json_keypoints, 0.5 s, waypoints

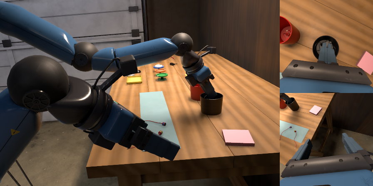R 530 -233 152, 71 30 -64, 39 -92 0, 94. L 806 158 70, 51 8 -86, 15 -99 -1, 3. Camera 477 -613 377, 9 94 -33, 99 -12 -8
{"right": {"points": [445.3, -268.1, 228.9, 507.7, -180.0, 151.5, 552.1, -285.0, 151.8]}, "left": {"points": [745.3, 148.4, 173.2, 808.2, 146.6, 70.4, 804.8, 169.4, 70.5]}}

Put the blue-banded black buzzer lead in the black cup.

{"right": {"points": [444.8, -268.0, 229.3, 507.2, -179.9, 151.9, 551.6, -284.9, 152.2]}, "left": {"points": [758.6, 151.6, 144.6, 813.3, 143.1, 36.9, 808.4, 175.8, 36.9]}}
